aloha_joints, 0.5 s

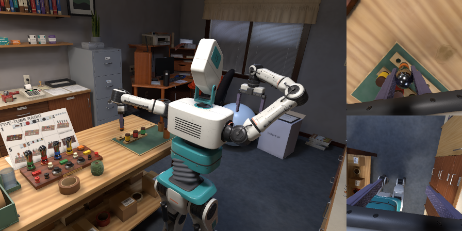R joints 148 36 -108 103 -42 98 -117, 341 -150 406, 0 0 -100, 0 -100 0, 128. L joints 71 129 -91 84 -76 76 -85, 71 721 121, 1 0 -100, 62 78 1, 40. Torso joints 385. Base. Camera -952 -621 884, 72 58 -37, 65 -76 5
[1.239, 2.247, -1.581, 1.470, -1.330, 1.322, -1.482, 0.31, 2.581, 0.626, -1.891, 1.802, -0.731, 1.709, -2.041, 1.00, 0.385, 0.000, 0.000, 0.000]

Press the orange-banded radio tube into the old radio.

[1.290, 2.414, -1.653, 1.315, -1.293, 1.367, -1.809, 0.01, 2.582, 0.625, -1.890, 1.798, -0.729, 1.712, -2.042, 1.00, 0.384, 0.000, 0.000, 0.000]
